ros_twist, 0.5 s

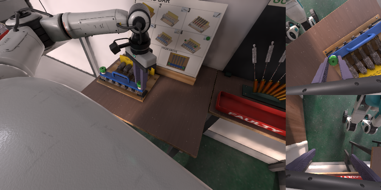R 330 -345 224, 0 0 -100, 0 100 0, 128. L 415 282 73, 0 0 -100, 28 96 0, 33. Base. Head 38 52. Camera 129 46 460, 49 38 -78, 62 -79 0

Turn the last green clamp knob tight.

right_twist: {linear: {x: 0.000, y: 0.000, z: 0.000}, angular: {x: 0.00, y: 0.00, z: 0.00}}
right_gripper: {position: 0.128}
left_twist: {linear: {x: 0.000, y: 0.000, z: -0.001}, angular: {x: 0.00, y: 0.00, z: -0.05}}
left_gripper: {position: 0.048}
cmd_vel: {linear: {x: 0.000, y: 0.000}, angular: {z: 0.000}}
head: {pan: 0.00, tilt: 0.00}
